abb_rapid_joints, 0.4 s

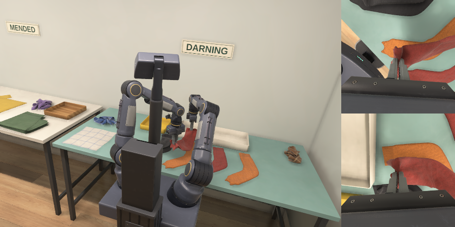R joints -19 53 1 52 -20 82 100, 601 -62 158, 0 0 -100, -97 -24 0, 4. L joints -43 27 -4 104 -15 62 96, 364 0 158, 0 -1 -100, 75 -66 0, 4. Torso joints 455. Base. Camera -788 -258 861, 89 23 -40, 28 -96 8
T_ROB_R: MoveAbsJ [-19.1,53.3,0.8,52.5,-19.7,81.6,100.0], vmax, fine, tool0;
T_ROB_R: g_MoveTo 3.5;
T_ROB_L: MoveAbsJ [-43.0,27.4,-4.3,103.6,-15.1,62.4,95.9], vmax, fine, tool0;
T_ROB_L: g_MoveTo 3.5;
Set_torso [455.4];
Set_base [0.0,0.0,0.0];

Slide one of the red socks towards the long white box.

T_ROB_R: g_MoveTo 5.1;
T_ROB_L: g_MoveTo 4.7;
Set_base [0.2,-118.2,0.1];
